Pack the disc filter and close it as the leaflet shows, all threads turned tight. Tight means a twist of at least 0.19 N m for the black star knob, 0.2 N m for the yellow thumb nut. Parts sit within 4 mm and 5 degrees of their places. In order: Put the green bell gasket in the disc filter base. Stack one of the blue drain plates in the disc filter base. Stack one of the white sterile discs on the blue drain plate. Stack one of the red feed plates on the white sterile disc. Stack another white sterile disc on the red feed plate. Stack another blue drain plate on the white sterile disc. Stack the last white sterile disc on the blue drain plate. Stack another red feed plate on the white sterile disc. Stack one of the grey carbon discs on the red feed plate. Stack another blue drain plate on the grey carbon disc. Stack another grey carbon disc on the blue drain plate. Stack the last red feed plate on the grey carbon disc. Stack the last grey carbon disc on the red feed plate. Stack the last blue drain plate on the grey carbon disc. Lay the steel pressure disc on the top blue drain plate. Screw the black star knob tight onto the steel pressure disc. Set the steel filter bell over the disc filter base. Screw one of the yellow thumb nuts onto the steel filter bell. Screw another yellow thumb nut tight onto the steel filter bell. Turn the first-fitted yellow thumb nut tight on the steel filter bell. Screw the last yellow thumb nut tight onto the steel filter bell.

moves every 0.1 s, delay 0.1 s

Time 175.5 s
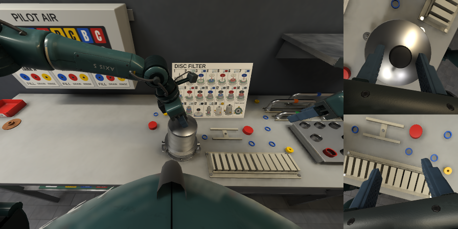C547 R599575324482591538590500543060e635534232 L510588331538592508521500402048e419519310 E500547

L500456500
L500446500
L500443500e499476490
L501443501e501476490
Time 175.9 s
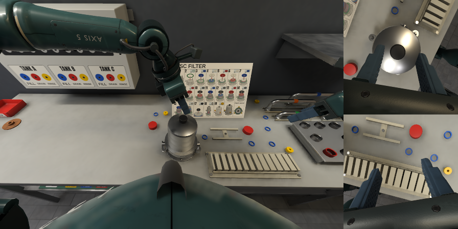C547 R599575324482591538590500543060e635534232 L510569331538592509521500402048e418512307 E500547

L501447500e502479491
L500461500e502485493
L500475500
L501489500
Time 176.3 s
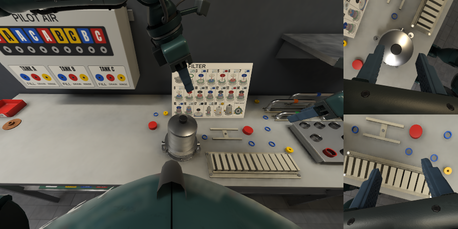C547 R599575324482591538590500543060e635534232 L510549331538592509521500402048e418503304 E500547

hold
L500500500
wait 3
L500500501
hold
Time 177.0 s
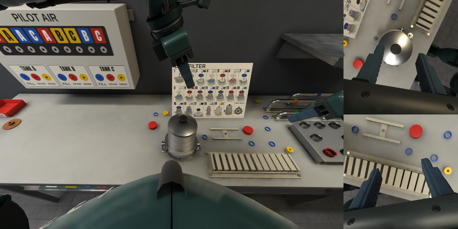C547 R599575324482591538590500543060e635534232 L510548331538592509521500402048e419502303 E500547

L500501501
hold
hold
hold
B499498503
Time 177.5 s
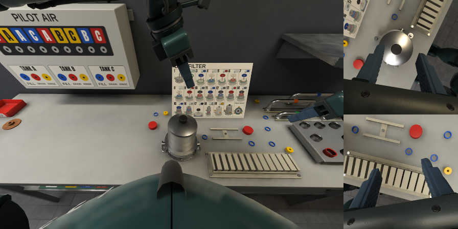C547 R599575324482591538590500543060e635534232 L510548331538592509521500402048e419502303 E500547

B498493513
B496486528
B494479542
B493473553
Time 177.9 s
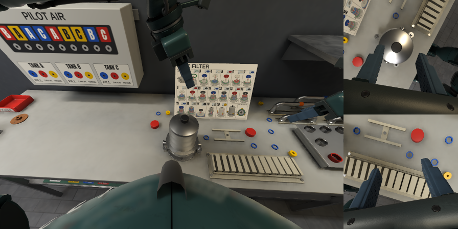C547 R599575324482591538590500543060e634534230 L510548331538592509521500402048e419502305 E500547

B492469561
B491466566
B491465569
B491466566
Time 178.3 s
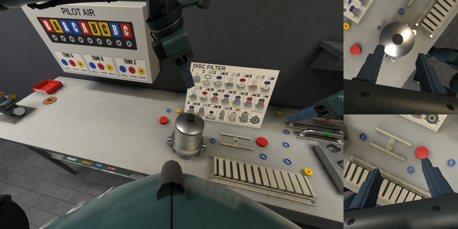C547 R599575324482591538590500543060e635534232 L510548331538592509521500402048e419502303 E500547

B492470559
B493475549
B495481538
B497488525
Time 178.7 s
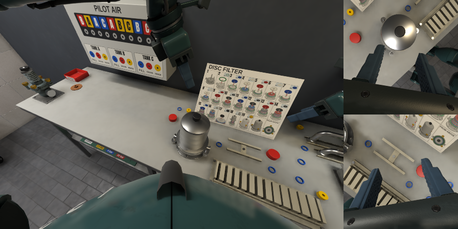C547 R599575324482591538590500543060e634534231 L510548331538592509521500402048e419502305 E500547

hold
hold
hold
hold
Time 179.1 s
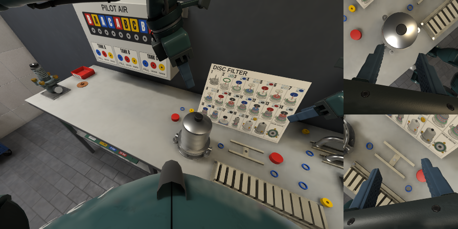C547 R599575324482591538590500543060e635534232 L510548331538592509521500402048e419502303 E500547

hold
hold
R500504500e500504500 L500504500e500504500
R500511500e500511500 L500511500e500511500
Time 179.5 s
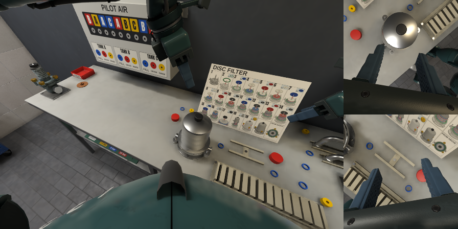C547 R599575324482591538590500543060e635534232 L510548331538592509521500402048e419502303 E500547

R500518500e500518500 L500518500e500518500
R500523500e500521500 L500524500e500522500
R500528500e500522499 L500528500e499525501
R500526500e500522500 L500526500e499524501
